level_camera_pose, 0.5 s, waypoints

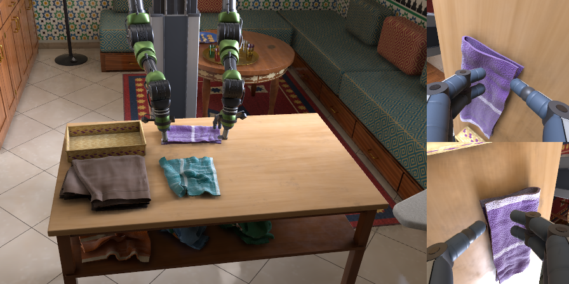R -148 977 1663, 5 84 54, -9 -53 84, 32, tips 0 -25 145, 12 24 146, -12 24 146. L 74 979 1702, -25 84 48, 22 53 -82, 32, tips 0 25 145, 12 -24 147, -12 -24 147. Base. Camera 1036, 3 52 85, 100 -5 0
R463744666505584554491447584032t500500500i500500500m500500500 L519745676475584548522553418032t500500500i500500500m500500500 B500500500

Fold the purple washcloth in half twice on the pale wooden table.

R463736665507590543490458590032 L519737675477590537524542412032
